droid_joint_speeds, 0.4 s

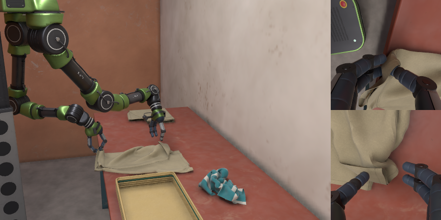R joints -15 33 59 -39 -102 -78, 638 -137 895, 0 0 -100, 3 100 0, 54, tips 0 -36 146, 12 35 147, -12 35 147. L joints -52 -18 111 -34 -54 -127, 345 -23 843, 15 -11 -98, 97 -19 17, 0, tips 0 5 142, 12 -8 145, -12 -8 145. Torso joints 698. Base. Camera -295 -1588 1539, 54 80 -28, 83 -56 0

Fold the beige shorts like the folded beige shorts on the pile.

[0.03, -0.14, 0.20, -0.03, 0.39, -0.57, 0.49, 0.000, -0.009, 0.000, 0.000, 0.009, 0.000, 0.000, 0.010, 0.000, 0.00, 0.00, 0.00, 0.00, 0.00, 0.00, 1.00, 0.000, 0.000, 0.000, 0.000, 0.000, 0.000, 0.000, 0.000, 0.000, 0.000, 0.000, 0.000, 0.000]
